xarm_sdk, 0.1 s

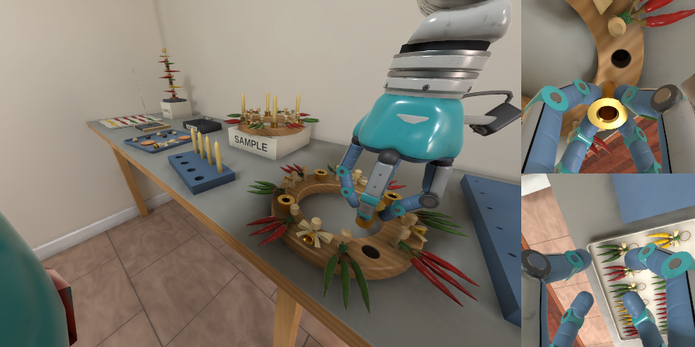R 358 -322 245, -1 0 -100, 47 -88 -1, 40, tips 0 -27 123, 26 0 123, 0 27 123, -27 0 123. L 368 56 95, -1 4 -100, -8 -100 -4, 18, tips 0 16 123, 16 0 123, 0 -16 123, -15 0 123. Base. Head 38 29. Camera 148 56 233, 69 55 -48, 62 -78 0
right.set_servo_cartesian([357.9, -321.7, 244.5, -179.6, 0.4, 28.0])
right.set_gripper_position(269)
right.move_thumb(0.0, -26.6, 122.8)
right.move_index(26.4, 0.0, 123.2)
right.move_middle(0.0, 26.8, 123.0)
right.move_ring(-26.8, 0.0, 122.8)
left.set_servo_cartesian([367.7, 55.6, 95.4, -177.9, 0.7, -4.7])
left.set_gripper_position(123)
left.move_thumb(0.0, 15.9, 123.2)
left.move_index(16.1, 0.0, 123.3)
left.move_middle(0.0, -15.7, 123.1)
left.move_ring(-15.4, 0.0, 123.2)
base.move(0.0, 0.0, 0.0)
head.move(38.5, 28.6)

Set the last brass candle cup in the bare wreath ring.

right.set_servo_cartesian([357.7, -321.1, 244.7, -179.6, 0.4, 27.9])
right.set_gripper_position(270)
right.move_thumb(0.0, -26.7, 122.8)
right.move_index(26.5, 0.0, 123.1)
right.move_middle(0.0, 26.9, 123.0)
right.move_ring(-26.9, 0.0, 122.7)
left.set_servo_cartesian([368.0, 38.4, 78.1, -178.5, 0.5, -3.8])
left.set_gripper_position(24)
left.move_thumb(0.0, 2.6, 116.4)
left.move_index(-2.9, 0.0, 112.7)
left.move_middle(0.0, 2.3, 113.5)
left.move_ring(3.5, 0.0, 112.6)
